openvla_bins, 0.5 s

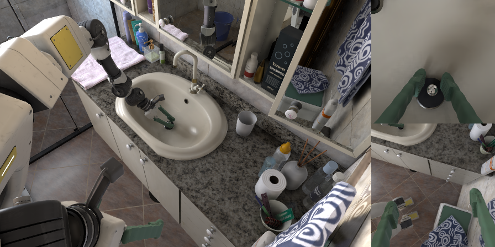R -119 184 486, 17 25 95, 94 26 -23, 124. L -78 -5 1338, 68 50 54, -8 78 -62, 27. Camera 1770, 2 -62 -79

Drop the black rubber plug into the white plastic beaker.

128 128 128 128 128 128 255 128 128 128 128 129 127 12
